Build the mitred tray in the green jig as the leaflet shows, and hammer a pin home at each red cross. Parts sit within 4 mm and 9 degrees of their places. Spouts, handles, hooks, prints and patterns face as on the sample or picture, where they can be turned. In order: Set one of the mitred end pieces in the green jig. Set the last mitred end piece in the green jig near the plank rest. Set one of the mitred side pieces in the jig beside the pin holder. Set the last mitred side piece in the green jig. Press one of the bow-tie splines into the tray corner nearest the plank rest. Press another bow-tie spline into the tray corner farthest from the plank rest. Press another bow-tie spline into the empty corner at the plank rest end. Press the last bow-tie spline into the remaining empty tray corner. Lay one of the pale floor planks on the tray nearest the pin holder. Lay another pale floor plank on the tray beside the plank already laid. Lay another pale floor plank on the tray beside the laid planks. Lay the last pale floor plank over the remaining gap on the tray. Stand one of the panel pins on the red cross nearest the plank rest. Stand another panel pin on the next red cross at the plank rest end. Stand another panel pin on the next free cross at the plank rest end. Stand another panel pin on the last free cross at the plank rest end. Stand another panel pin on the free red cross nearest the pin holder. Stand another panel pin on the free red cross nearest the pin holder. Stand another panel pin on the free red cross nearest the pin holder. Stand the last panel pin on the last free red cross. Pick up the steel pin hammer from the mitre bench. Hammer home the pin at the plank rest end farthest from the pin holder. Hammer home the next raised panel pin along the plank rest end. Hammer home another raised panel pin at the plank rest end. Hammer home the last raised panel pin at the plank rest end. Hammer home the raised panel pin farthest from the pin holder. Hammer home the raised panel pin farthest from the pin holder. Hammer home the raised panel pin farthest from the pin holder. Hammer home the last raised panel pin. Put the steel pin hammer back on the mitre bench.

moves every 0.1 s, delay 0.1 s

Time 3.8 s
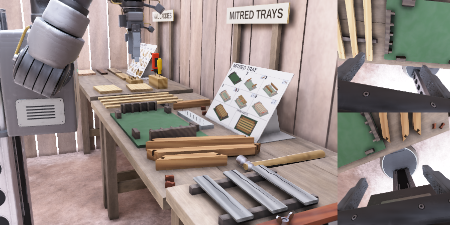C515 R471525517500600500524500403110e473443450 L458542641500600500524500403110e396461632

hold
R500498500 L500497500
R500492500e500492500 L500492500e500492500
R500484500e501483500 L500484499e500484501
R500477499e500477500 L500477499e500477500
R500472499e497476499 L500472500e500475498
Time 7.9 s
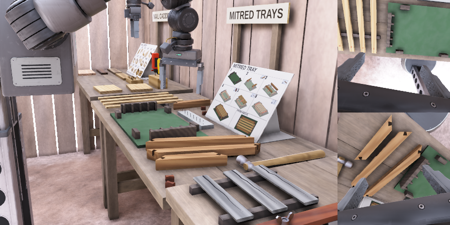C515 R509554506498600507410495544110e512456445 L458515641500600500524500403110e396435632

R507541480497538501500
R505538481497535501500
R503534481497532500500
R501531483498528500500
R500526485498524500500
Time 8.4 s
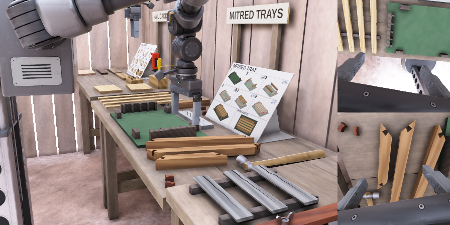C515 R513574496499600503454497589110e519472442 L458515641500600500524500403110e396435632

R499522487498520500500
R499517489498515500500e503511498
R499512492499511500500e502508498
R500507495499506500500e501503499
R499503498499503500500
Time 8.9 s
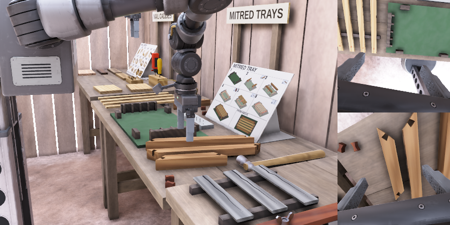C515 R512583491500600500482500598110e521480440 L458515641500600500524500403110e396434632

hold
R500499500
hold
hold
R500500500
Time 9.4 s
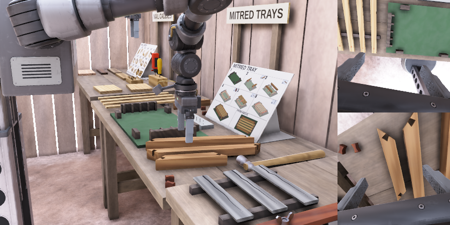C515 R512584490500600500483500599110e521480441 L458515641500600500524500403110e396435632

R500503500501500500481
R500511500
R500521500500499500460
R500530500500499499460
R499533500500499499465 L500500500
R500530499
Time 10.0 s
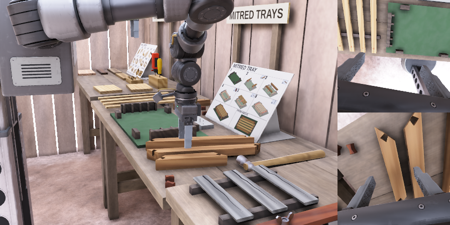C515 R512591491500600500482500598070e522487441 L458515641500600500524500403110e396435632

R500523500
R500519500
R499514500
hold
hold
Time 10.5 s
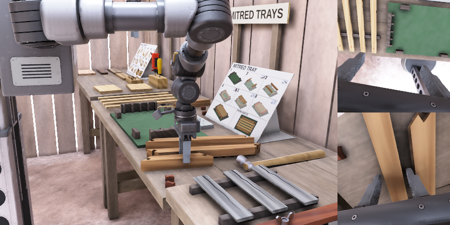C515 R512603490500600500482500598049e523497443 L458515641500600500524500403110e396435632

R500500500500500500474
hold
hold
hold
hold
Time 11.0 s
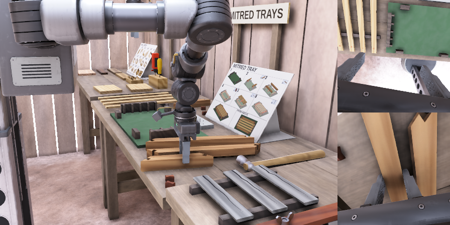C515 R512604490500600500482500598034e523497443 L458515641500600500524500403110e396435632

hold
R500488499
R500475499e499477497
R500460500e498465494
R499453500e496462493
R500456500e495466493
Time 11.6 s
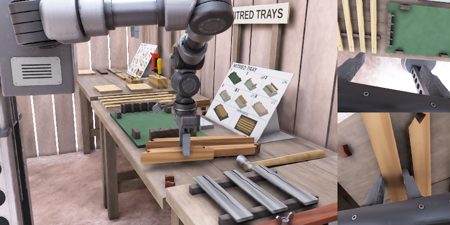C515 R512595490501600500482500598034e522489442 L458515641500600500524500403110e396435632

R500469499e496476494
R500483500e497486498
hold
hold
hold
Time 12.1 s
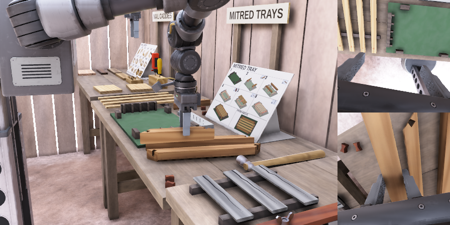C515 R512581490500600500482500598034e521478440 L458515641500600500524500403110e396435632

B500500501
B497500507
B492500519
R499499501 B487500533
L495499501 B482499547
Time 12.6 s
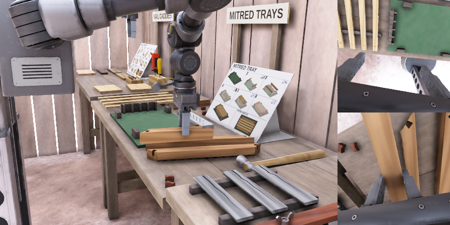C515 R511582493500600500479500598034e520478442 L453515642500600500528500404110e392435632

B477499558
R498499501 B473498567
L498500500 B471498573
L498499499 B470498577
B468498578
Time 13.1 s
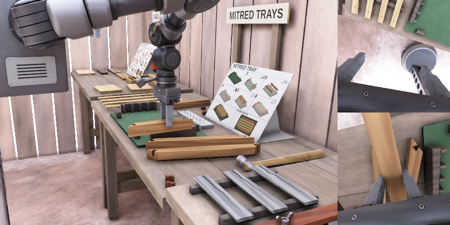C515 R496582516500600500457500590034e518479466 L404515647500600500549500413110e352435624

B469498577
B470498574
B473498568
B476498559
B481499548
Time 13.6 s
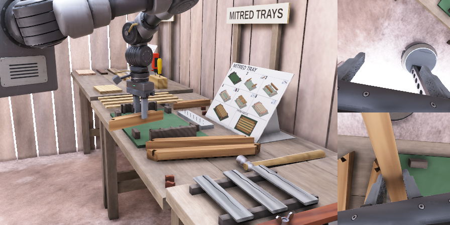C515 R472581536501600500435500576034e506479494 L349515638500600500570500429110e304435602

L503500500 B486499534
B491499521
L504500501
R502500499 L503500501
hold
